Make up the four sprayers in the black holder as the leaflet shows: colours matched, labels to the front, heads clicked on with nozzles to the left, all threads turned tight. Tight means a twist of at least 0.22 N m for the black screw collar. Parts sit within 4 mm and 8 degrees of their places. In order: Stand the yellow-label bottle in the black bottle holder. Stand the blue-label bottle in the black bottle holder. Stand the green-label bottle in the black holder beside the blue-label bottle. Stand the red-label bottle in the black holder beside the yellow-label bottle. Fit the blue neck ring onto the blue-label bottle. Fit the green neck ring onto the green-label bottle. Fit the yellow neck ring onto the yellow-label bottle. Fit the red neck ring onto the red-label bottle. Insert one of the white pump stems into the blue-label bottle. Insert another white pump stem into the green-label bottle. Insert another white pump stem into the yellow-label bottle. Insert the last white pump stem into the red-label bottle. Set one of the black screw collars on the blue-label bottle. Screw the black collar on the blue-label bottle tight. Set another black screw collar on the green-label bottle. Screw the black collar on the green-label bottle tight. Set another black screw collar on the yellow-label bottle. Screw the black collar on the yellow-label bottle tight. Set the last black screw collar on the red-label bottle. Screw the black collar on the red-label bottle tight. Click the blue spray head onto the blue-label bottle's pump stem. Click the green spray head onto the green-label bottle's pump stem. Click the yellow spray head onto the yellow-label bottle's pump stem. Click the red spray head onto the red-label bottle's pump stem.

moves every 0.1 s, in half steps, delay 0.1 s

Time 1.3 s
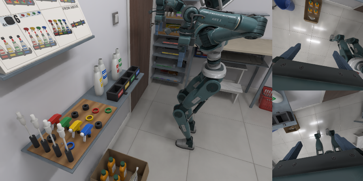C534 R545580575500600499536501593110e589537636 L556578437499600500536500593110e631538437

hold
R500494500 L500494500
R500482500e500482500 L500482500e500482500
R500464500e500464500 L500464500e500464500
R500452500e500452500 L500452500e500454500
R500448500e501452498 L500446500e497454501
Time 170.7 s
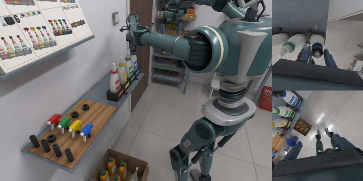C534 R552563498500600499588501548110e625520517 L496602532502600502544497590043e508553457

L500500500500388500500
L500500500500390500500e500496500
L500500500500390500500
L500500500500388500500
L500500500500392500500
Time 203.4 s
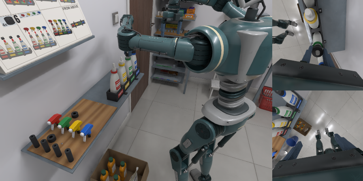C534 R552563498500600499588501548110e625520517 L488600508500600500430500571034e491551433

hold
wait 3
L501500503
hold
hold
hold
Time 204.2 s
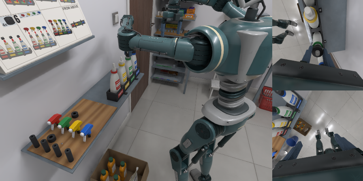C534 R552563498500600499588501548110e625520517 L488600508500600500430500571034e491551433

L500504500498514499500
L500508500498536499500
L500506500498568499500e498498499
L500504500498596499500
L500504500498612499500
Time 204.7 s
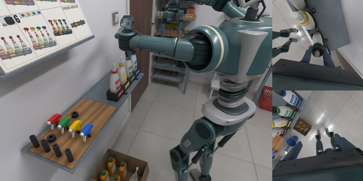C534 R552563498500600499588501548110e625520517 L488601508500600500458500591034e491551434

L500504500498616499500
L500504500498616499500e496498498
L500504500498616499500
L500504500496614498500
L500504500496614498500e498498499
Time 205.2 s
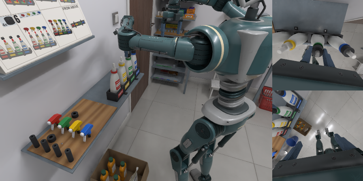C534 R552563498500600499588501548110e625520517 L488601508499600501557500582034e491551433

L501504498496614498500
L501504498496614498500
L501504498496616498500
Re501500498 L500504500498616499500e500498500
L500504500498616499500
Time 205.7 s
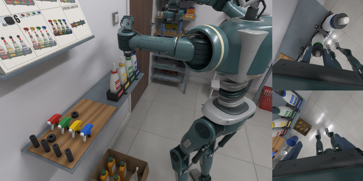C534 R552563498500600499588501548110e625520517 L488601508500600501600500493034e491551433

L500504500498614499500
L500504500498614499500
Re500502500 L498504499498616499500e500496500
L498504499498616499500
L500504500498614499500
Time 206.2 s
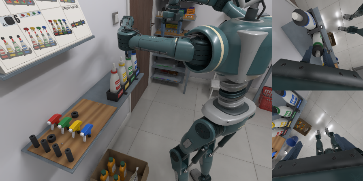C534 R552563498500600499588501548110e625520517 L488601508500600501544501410034e491551433

L500504500497614501500
L500504500497616501500
Re502500501 L500504500498616499500e502496501
L500504500498614499500
L500504500498614499500
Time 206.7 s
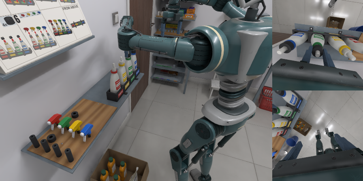C534 R552563498500600499588501548110e625520517 L488601508501600501446501416034e491551433

L500504500497608501500
L500504500497570501500
L500504500498528499500
hold
hold
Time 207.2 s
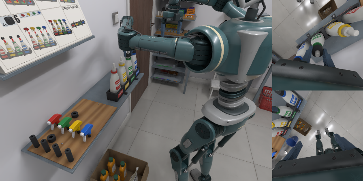C534 R552563498500600499588501548110e625520517 L488601508501600500407501463034e491551433

L500500500500500500500
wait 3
L500502500500496500510
L500504500500486500509
L500502500499450502500
L500500500499412502500
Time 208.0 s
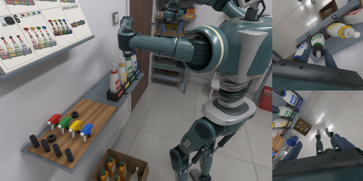C534 R552563498500600499588501548110e625520517 L488602508501600500410501457043e491551433

L500500500500392500500
L500500500502388501500e498498499
L500500500502388501500
L500500500500388500500
L501500498500388500500e499500502
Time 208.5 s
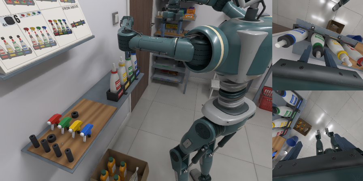C534 R552563498500600499588501548110e625520517 L488602508501600500485500401043e491552433

L500500500500390500500
L500500500502390501500
L500500500500388500500e499498502
L500500500500388500500
L500500500500388500500
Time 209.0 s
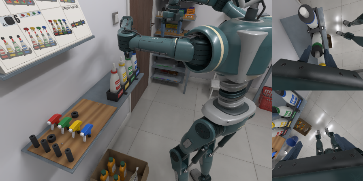C534 R552563498500600499588501548110e625520517 L488602508502600500575499434043e491552433

L500500500500388500500
L500500500500388500500e499498502
L500500500499390502500
L500500500501390503500
L500500500502388501500
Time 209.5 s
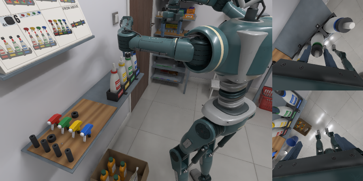C534 R552563498500600499588501548110e625520517 L488601508501600500596499528043e491552433

L500500500502388501500e498496499
L500500500500388500500
L500500500500388500500
L500502500500388500500
L500500500502388501500
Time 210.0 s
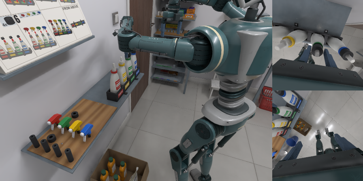C534 R552563498500600499588501548110e625520517 L488602508501600500527499596043e491552433

L500500500502388501500e499500497
L500500500502390501500
L500500500502390501500
L500500500500392500500e500496500
L500500500500410500500
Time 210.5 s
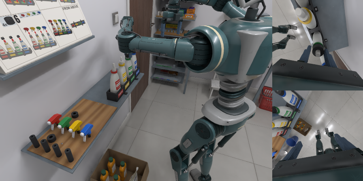C534 R552563498500600499588501548110e625520517 L488602508500600501434500575043e491553433

L500498500500434500483
L500500500500462500500
L500500500500482500500
hold
hold
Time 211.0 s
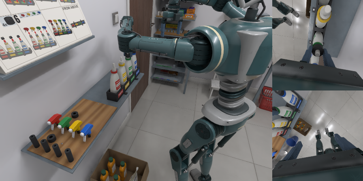C534 R552563498500600499588501548110e625520517 L488601508501600500408501540035e491553433

hold
L500502500500544500500
L500502500500586500500
L500502500498606499500
L498502499498608499500e499492502
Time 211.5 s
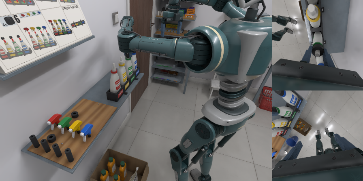C534 R552563498500600499588501548110e625520517 L488602508500600501431500572035e491553433

L498502499498608499500
L500502500500608500500
L500502500500610500500
L499502502498610499500
L499502502498608499500
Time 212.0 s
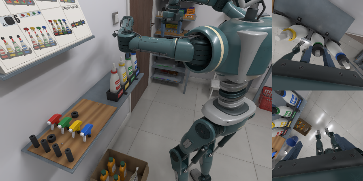C534 R552563498500600499588501548110e625520517 L488602508501600500532499595035e491553433

L500502500498608499500e499492502
L500502500501610498500
L500502500499608497500
L502502501498608499500
L502502501498610499500
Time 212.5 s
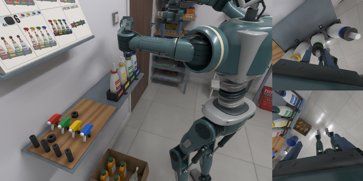C534 R552563498500600499588501548110e625520517 L488602508501600500593499537035e491552433

L502502501499610497500
L502502501499608497500e500498500
L502502501498608499500
L503502499498608499500
L503502499499610497500e498496499
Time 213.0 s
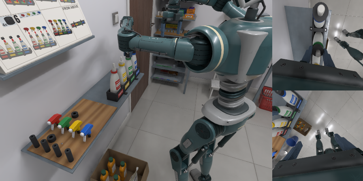C534 R552563498500600499588501548110e625520517 L488602508500600500582500443035e491552433

L501502498497610496500
L500502500497610496500
L501502498498608499500
L501502498498608499500
L501502498498608499500e499496502
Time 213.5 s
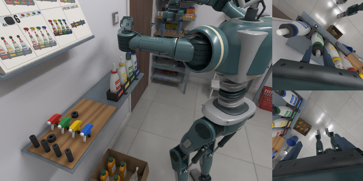C534 R552563498500600499588501548110e625520517 L488602508500600501498501400035e491552433

L500502500498608499500
L500502500498610499500
L500502500498608499500
L500502500498602499500
L500502500498566499500e499496502
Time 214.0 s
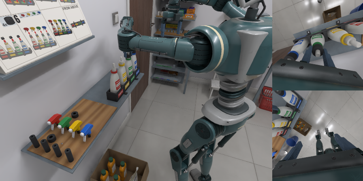C534 R552563498500600499588501548110e625520517 L488602508501600500412501453035e491552433

hold
hold
hold
L500502500500496500510
L500502500500486500508
L500502500500450500500
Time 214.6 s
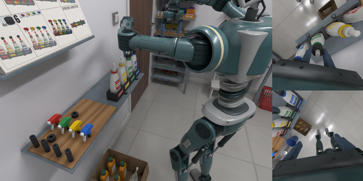C534 R552563498500600499588501548110e625520517 L488602508501600500407501463035e491551433

L500498500502412501500
L500498500502392501500e498498499
L498500499500390500500
L500500500500390500500
L500500500502388501500
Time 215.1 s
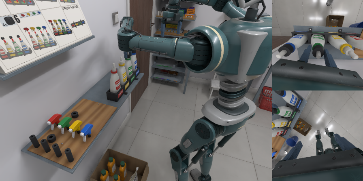C534 R552563498500600499588501548110e625520517 L488602508501600500456501410043e491552433

L500500500501388503500e499498497
L500500500500388500500
L502500501500388500500
L500500500502390501500e498496499
L500500500502390501500
